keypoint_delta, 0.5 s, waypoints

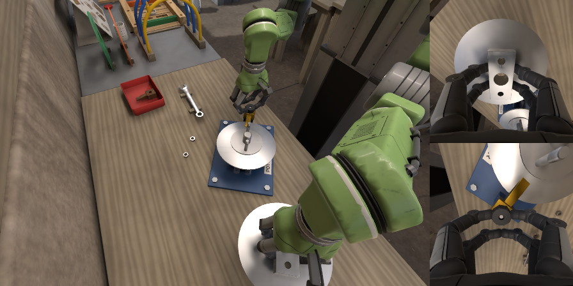R 108 504 523, 1 100 0, -89 0 -46, 23, tips 19 -18 131, 18 20 131, -18 5 130, -18 -6 130. L 134 442 86, 0 100 0, -99 0 16, 35, tips 18 25 146, 18 -26 146, -18 -26 146, -18 25 146. Base. Camera 1416, 0 80 60, 100 0 0

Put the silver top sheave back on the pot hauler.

R501499503487501491512501510t500509495i500486493m500489494r500511493 L500497501514501497485501502t499463481i501552466m501552466r501449465 B500500500
